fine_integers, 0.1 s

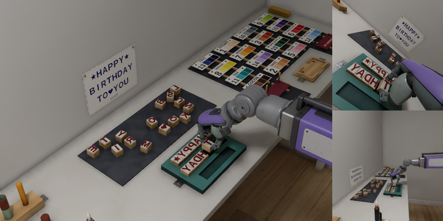R 653 83 859, 0 0 -100, 99 14 0, 8, tips 15 26 122, 15 66 123, 7 32 70, -8 28 64, -17 31 56. Base. Camera 38 776 1743, 58 -51 -64, -67 -74 -2
65268,8321,85943,-20647,-23661,-41,812,1515,2602,12194,1522,6586,12269,715,3243,7010,-783,2836,6420,-1700,3077,5588,0,0,0

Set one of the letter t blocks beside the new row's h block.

65303,8348,85111,-20650,-23658,-33,0,1621,3897,11842,1711,5471,12078,709,3236,7046,-800,2854,6381,-1662,3077,5632,1,4,1
